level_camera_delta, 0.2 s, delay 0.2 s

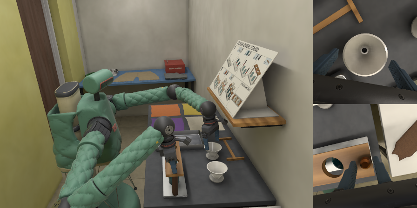R 44 639 820, 17 99 0, -1 0 -100, 36. L 281 709 1109, 12 99 -11, -66 0 -75, 109. Base. Camera 1626, -2 38 93, 100 6 0

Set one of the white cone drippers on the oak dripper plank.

R505473500500498500522 L500500500 B500500500
